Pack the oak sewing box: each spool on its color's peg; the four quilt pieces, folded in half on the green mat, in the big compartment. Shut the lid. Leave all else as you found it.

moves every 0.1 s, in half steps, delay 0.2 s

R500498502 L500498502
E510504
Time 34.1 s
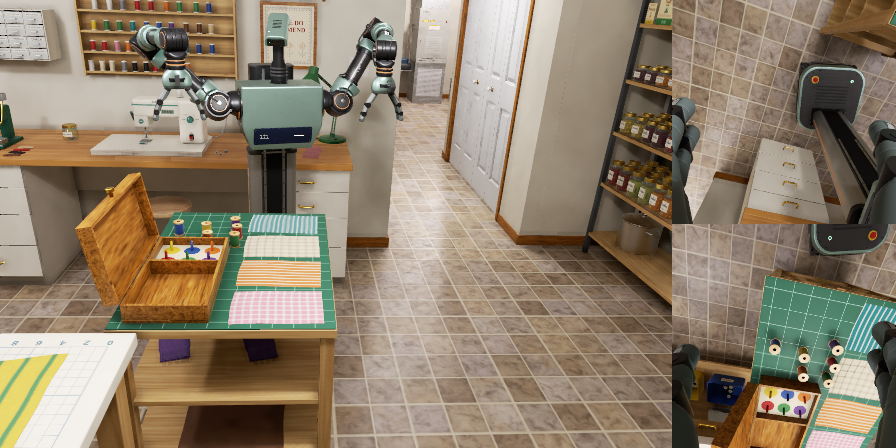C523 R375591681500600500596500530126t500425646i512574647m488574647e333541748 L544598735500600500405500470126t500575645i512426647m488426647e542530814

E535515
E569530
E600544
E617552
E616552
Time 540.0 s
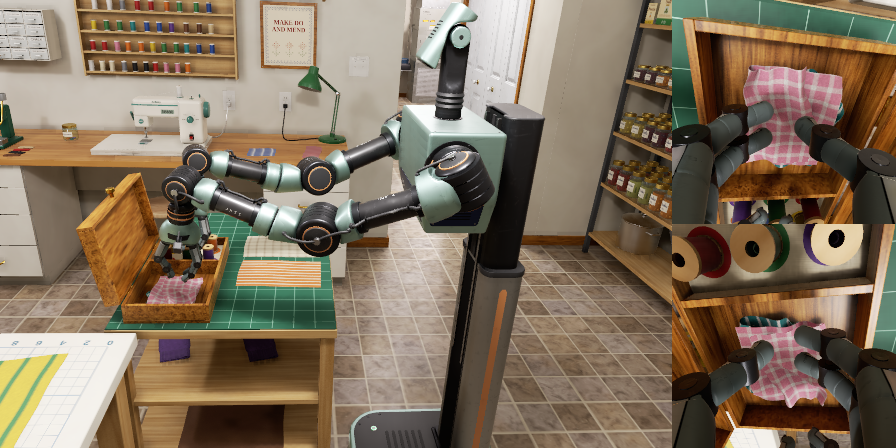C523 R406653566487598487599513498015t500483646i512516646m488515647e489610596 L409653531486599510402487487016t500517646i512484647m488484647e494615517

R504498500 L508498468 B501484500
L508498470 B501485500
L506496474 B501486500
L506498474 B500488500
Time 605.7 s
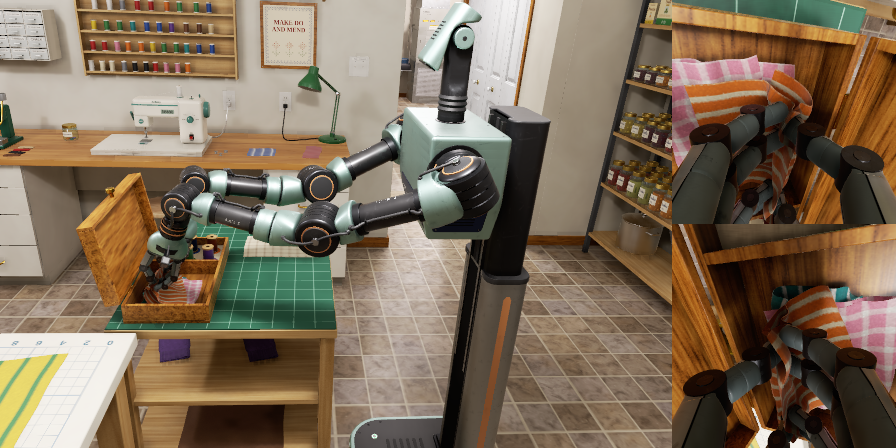C523 R394660554466593486594534496000t500492646i512505648m488503647e490613586 L395659531465593509407466485000t500507646i512495648m488496648e494613513

R490468499498500506500 L494464500502500504500
R492466500 L492464500502500504500
R492468500500500504500 L494466500502500504500
R492468500500500504500 L494466498502500504500
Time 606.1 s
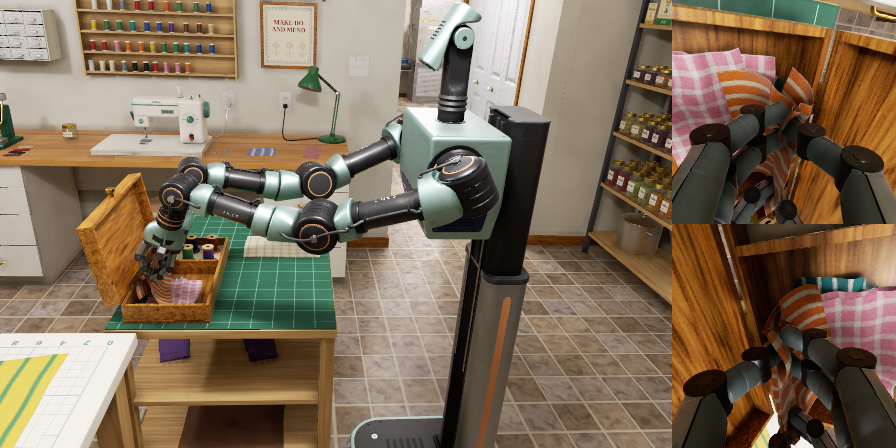C523 R391654554463591485593537495000t500492646i512505648m488503647e489611586 L393652531461592510408463486000t500507646i512495648m488496648e494612513

R494468500498498504500 L494466498500500504500
R494466500498498504500 L496466500500502504500
R494464502 L496466500
R498468502500500502500 L496466500502500502500
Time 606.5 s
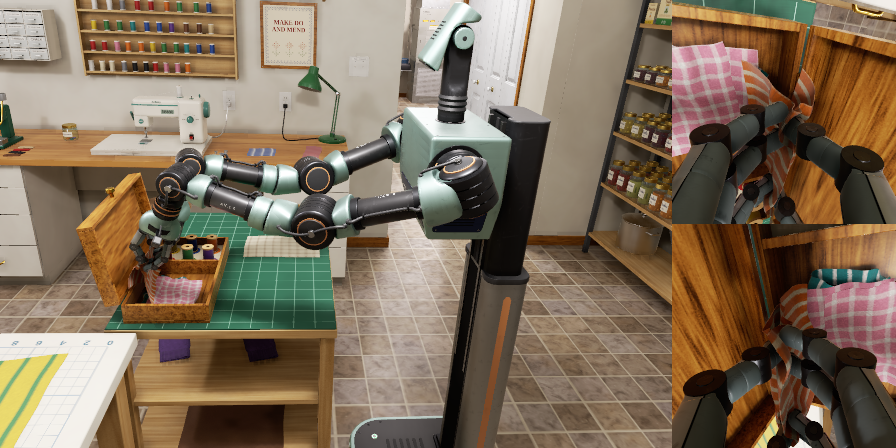C523 R389647554461590484592539496000t500492646i512505648m488503647e488608587 L390645531459591510409460485000t500507646i512495648m488496648e492609512

R500474500 L498472498
R502482500500500502500 L500480498500500502500
R502486500 L502486500
L504494500
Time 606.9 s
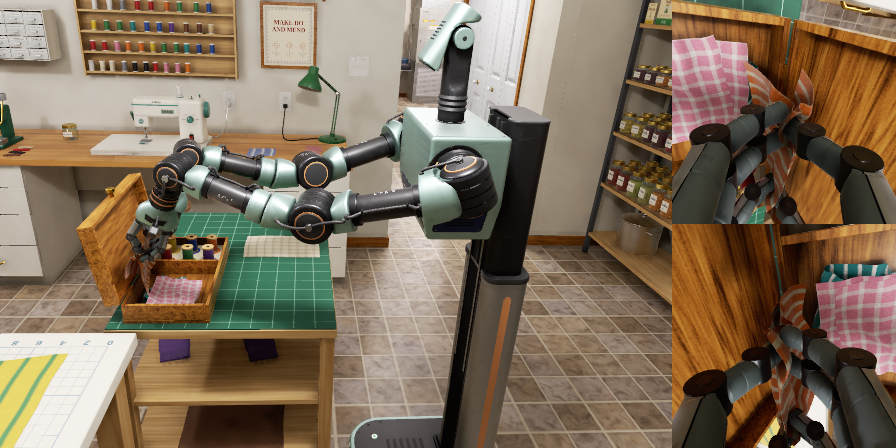C523 R387641554459590484591540496000t500492646i512505648m488503647e487604587 L389639531458590511410459485000t500507646i512495648m488496648e491605512

hold
R504498500
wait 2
R506500500 L504500500
R506504500 L504502500
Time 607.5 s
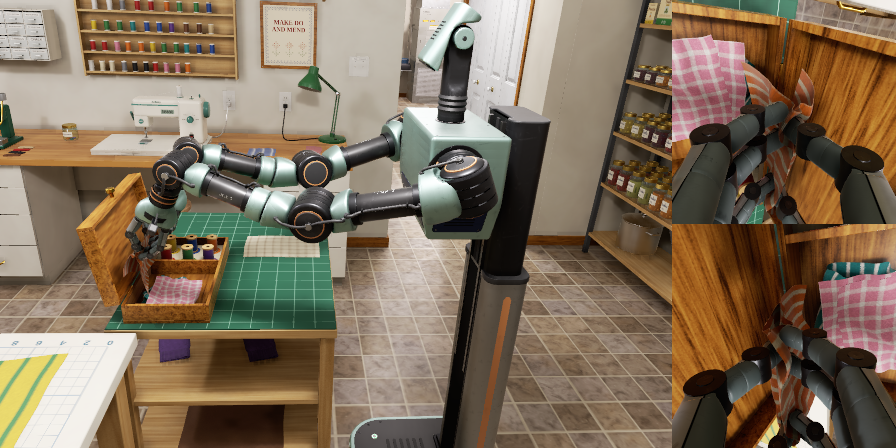C523 R387641554459590484591541496000t500492646i512505648m488503647e486603587 L389639531457590511410459486000t500507646i512495648m488496648e491605512

R506510500500500498500 L506508500500500498500
R508516502500500496500 L508512500500500496500
R510520503500500496500 L510516501500500496500
R512522501500500496500 L512518501498500496500
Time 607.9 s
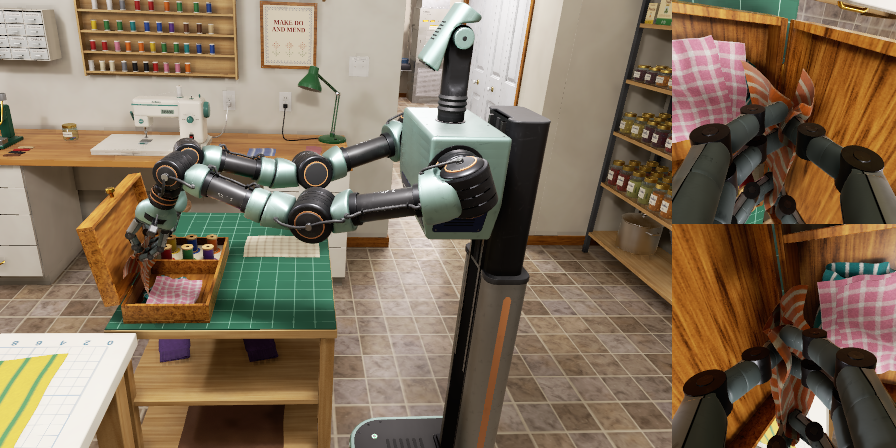C523 R387642554459590484591540496000t500492646i512505648m488503647e486604587 L389640531458590511410459486000t500507646i512495648m488496648e491605512

R516522501500500494500 L516520501498500494500
R518520501502500494500 L518518501500498494500
R520520503502502492500 L520518501500498494500
R522518501500502492500 L522516501498500492500
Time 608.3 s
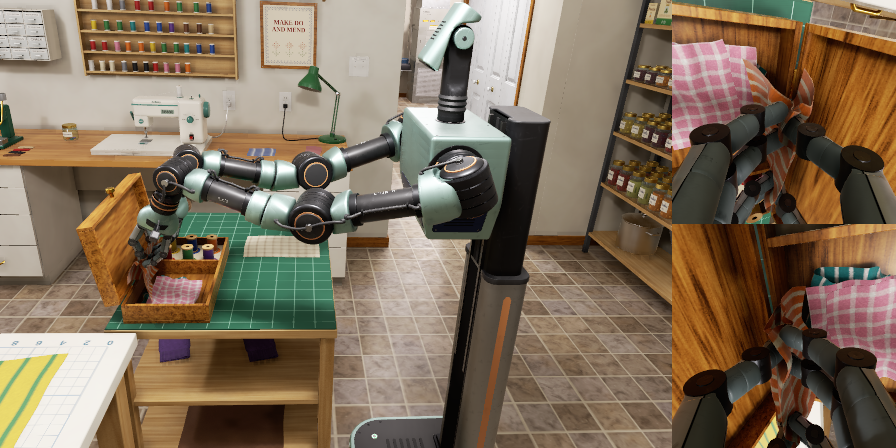C523 R389647554463591484593537496000t500492646i512505648m488503647e487605587 L391644531461592510408463486000t500507646i512495648m488496648e491605512

R524516503500500492500 L522518501498500492500
R524516501502500492500 L522518501498500492500
R522516501502500492500 L524518503498500492500
R522514501502500492500 L522516503499500490500
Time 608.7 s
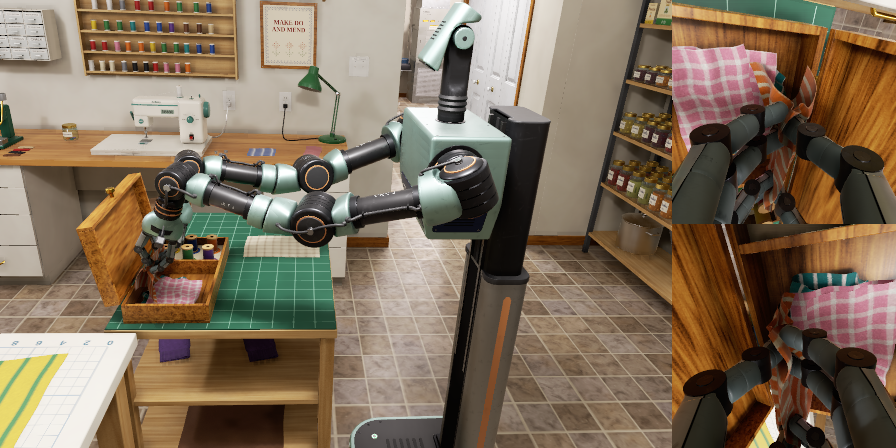C523 R393651554468594485595532495000t500492646i512505648m488503647e488607587 L394648531466594510407468485000t500507646i512495648m488496648e492608512

R522516503504500492500 L522518501499500490500
R522514503504500492500 L522516501496500492500
R522514501503502490500 L522518501496498492500
R522514501503502490500 L522516501498498492500
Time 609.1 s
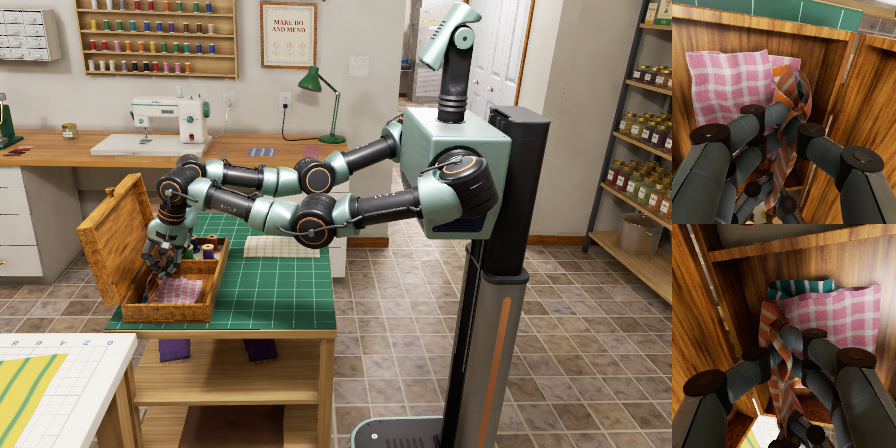C523 R397655555473596487596526496000t500492646i512505648m488503647e488608586 L398652532473596509405474485000t500507646i512495648m488496648e493608513

R522514503502500492500 L522516501499500490500
R524514503502500492500 L522516501498500492500
R524514501502500492500 L522516501498500492500
R524514501502500492500 L524518501500500492500
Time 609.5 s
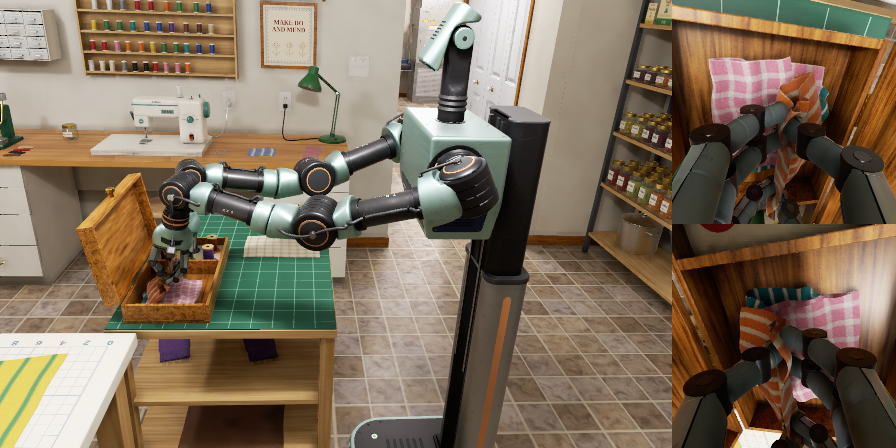C523 R400659555480597490598520496000t500492646i512505648m488503647e488608586 L402657532479598507403480485000t500507646i512495648m488496648e493610514

R522514503500500492500 L522516501500500492500
R522512503500500492500 L522518501498500492500
R522512503502500492500 L522518501498500492500
R522514501502500492500 L524518501498500492500
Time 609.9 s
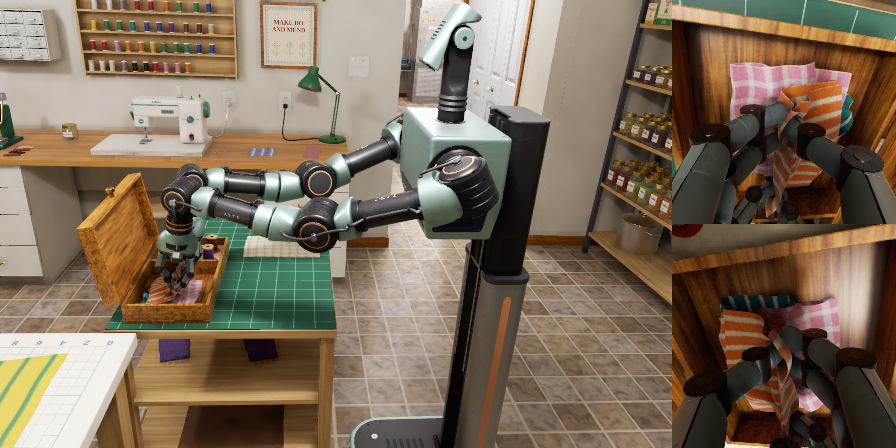C523 R405662555486599491599514496000t500492646i512505648m488503647e489610585 L406661532485599507402486485000t500507646i512495648m488496648e494611514

R522516501502500492500 L522516499498500494500
R522514501502500494500 L520516501498500494500
R520514501502500494500 L520516501498500494500
R516512501 L518514501500500494500
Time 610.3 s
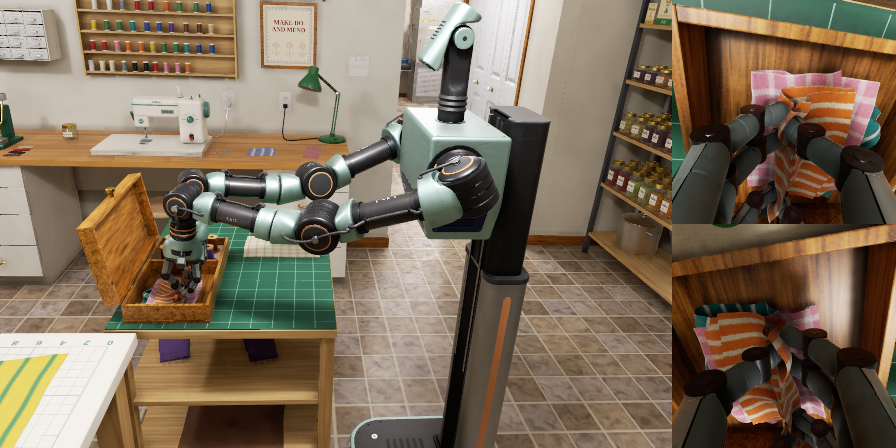C523 R408666556491599492600508496000t500492646i512505648m488503647e490611585 L410665533490599505402491485000t500507646i512495648m488496648e495613514

R512506503500500498500 L514510501500500496500
R510502503500500498500 L508504500
L506500500
R504498500
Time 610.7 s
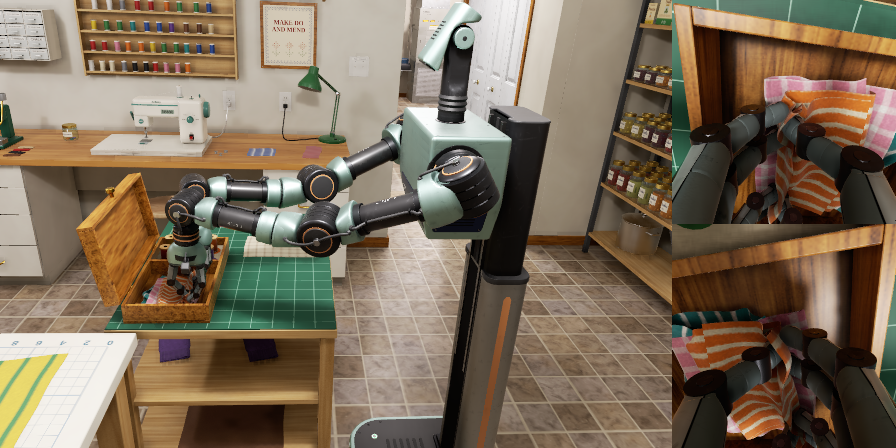C523 R411669556494600493600505496000t500492646i512505648m488503647e491613585 L413668533494600505401495485000t500507646i512495647m488496648e495614515

R504498500
hold
hold
R504494500 L504494500
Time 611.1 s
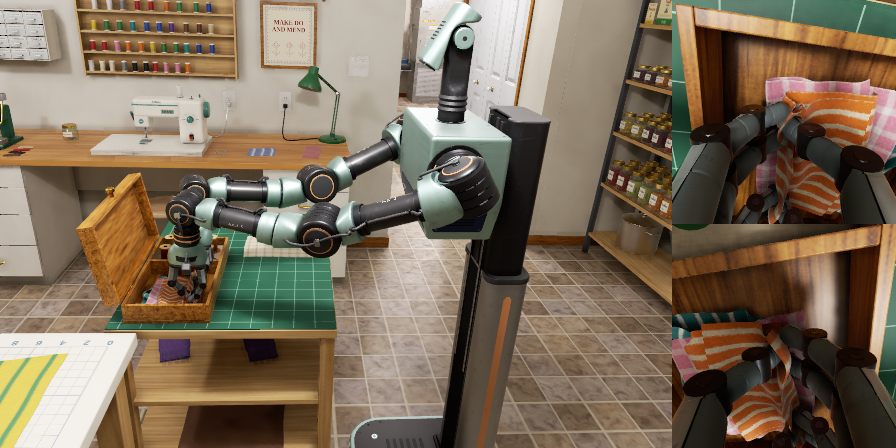C523 R411669556495600494600505496000t500492646i512505648m488503647e490613585 L414669533494600505401495485000t500507646i512495647m488496648e496615515

R504490500 L502488500
R502480500 L502480500
R502474502 L502472500
R502468502 L500466500
R502466500 L500462498
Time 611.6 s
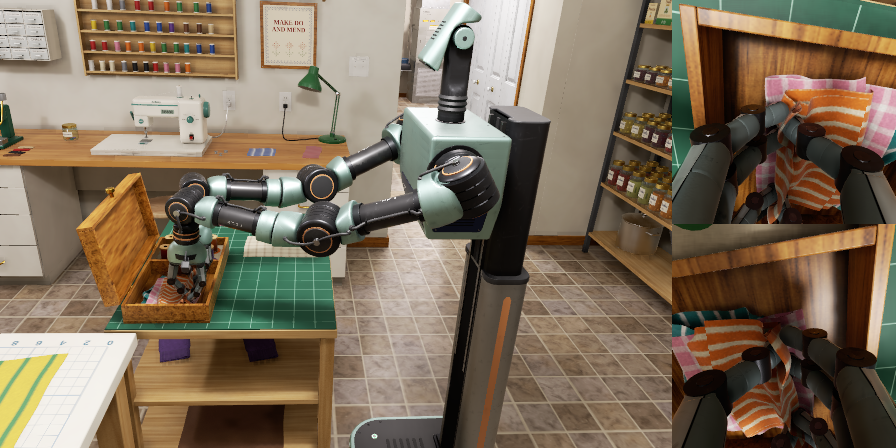C523 R411667556495600494600505496000t500492646i512505648m488503647e490612585 L413667533494600505401495485000t500507646i512495647m488496648e495614515

R500462500 L500462498
R500462500 L500460500
R502464500500500498500 L500460500498500498500
R502464500502500498500 L502462500
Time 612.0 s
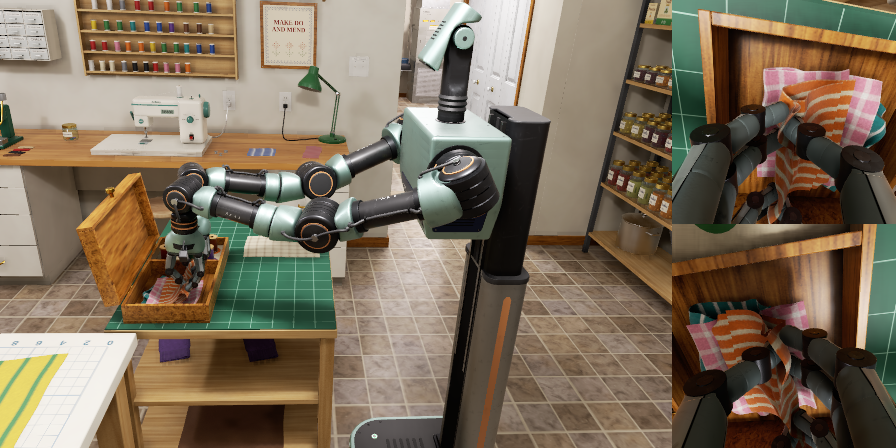C523 R411661556495600494600505496000t500492646i512505648m488503647e490610585 L413660533494600505401495485000t500507646i512495647m488496648e494611515

R504464502 L502460500
R506464500502500498500 L504460500
R508464500 L506460500498500498500
R508464500 L510462501
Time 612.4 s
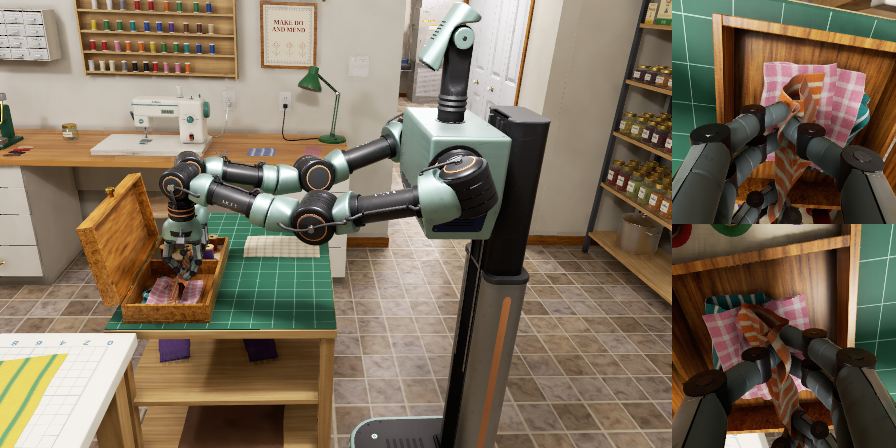C523 R410653556496600494600504496000t500492646i512505648m488503647e488606584 L412652533495600504401496485000t500507646i512495647m488496648e492607515

R510466501502500496500 L512462501498500496500
R512462501502500494500 L512462501498500494500
R514462503502500494500 L514462501498500494500
R516464503502500494500 L516464499498500494500
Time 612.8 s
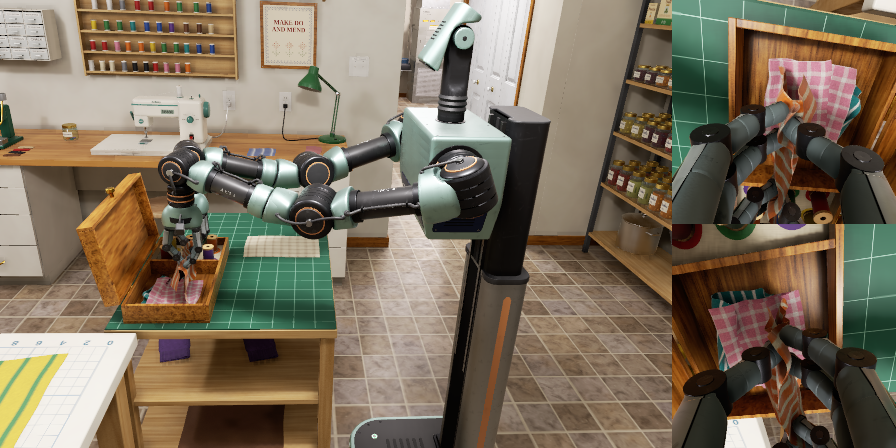C523 R411646556498600496600502496000t500492646i512505648m488503647e487602584 L413644533497600503401498485000t500507646i512495647m488496648e491603515

R516466503502500494500 L516468501500500494500
R516472501 L514472501500500496500
R512478501500500498500 L512480499498500496500
R510486501500500498500 L508486500
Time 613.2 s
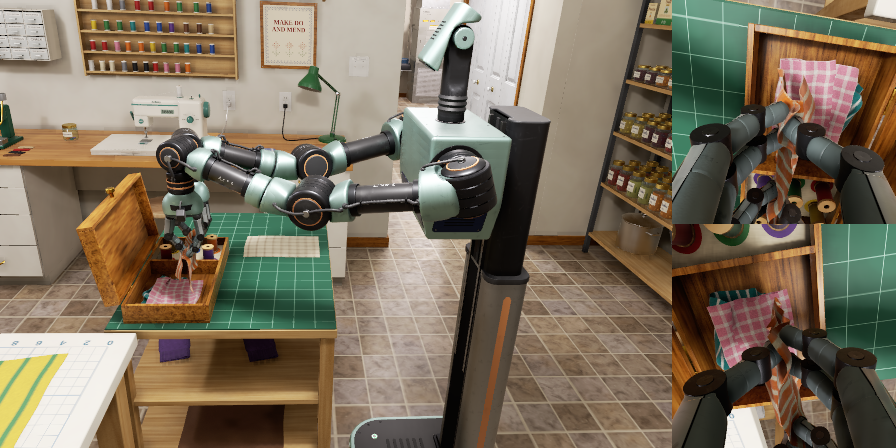C523 R413639556502600497600498496000t500492646i512505648m488503647e486598584 L415637533502600502401502485000t500507646i512496647m488496648e490599515

L508492500
R506498502
hold
hold
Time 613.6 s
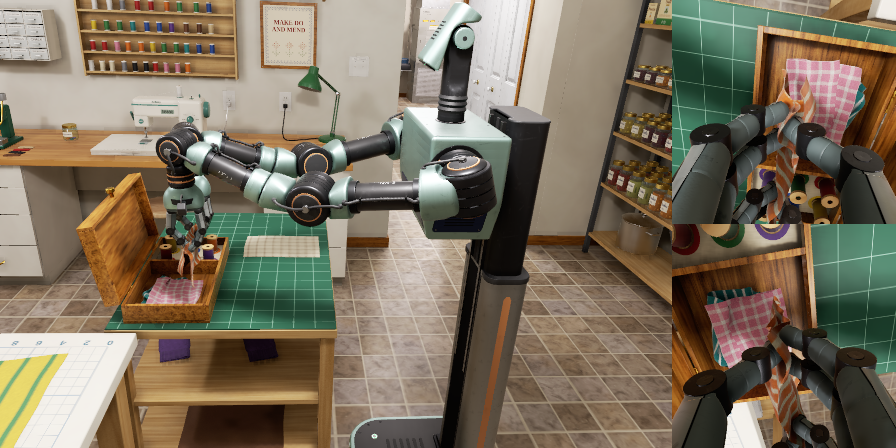C523 R415636556503600498600497496000t500492646i512505648m488503647e486597583 L416634533503600502401504485000t500507646i512496647m488496648e490597516

B498500500
B489500500
B474500500
B460500500
